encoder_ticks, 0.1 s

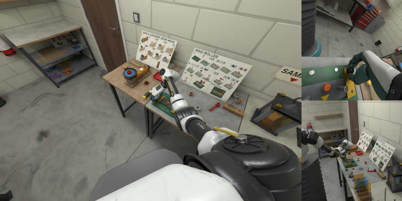R joints 36 16 64 50 -100 -85, 516 -266 50, 0 -1 -100, 8 100 -1, 17, tips 9 30 123, 24 61 124, 6 64 125, -10 41 57, -21 41 52. Torso joints 456. Base. Head -22 52. Camera 62 -33 701, 57 -23 -79, -38 -93 0
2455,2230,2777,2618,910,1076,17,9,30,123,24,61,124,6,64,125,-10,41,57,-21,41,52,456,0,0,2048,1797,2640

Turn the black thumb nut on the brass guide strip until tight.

2413,2241,2842,2635,955,1171,2,20,53,115,22,52,121,6,51,120,-10,41,57,-21,41,51,456,0,0,2048,1797,2640
